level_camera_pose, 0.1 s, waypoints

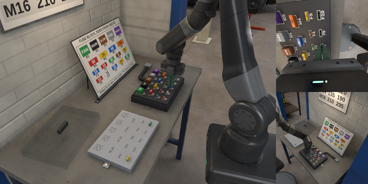R 165 603 925, 0 100 0, 90 0 -44, 4. Base. Camera 653, 0 58 82, 100 1 0
R541651481500600500590500456004 B500500500

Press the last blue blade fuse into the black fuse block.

R541652481500600500589500455000
